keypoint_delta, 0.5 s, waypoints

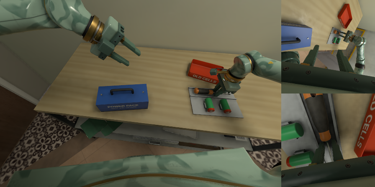R 413 499 326, 0 100 0, 10 0 100, 20. L -33 254 315, 71 71 7, 70 -71 6, 50. Base. Camera 521, 0 84 54, 100 0 0

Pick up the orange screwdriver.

R500502500 L500500500500500500500500500 B500500500
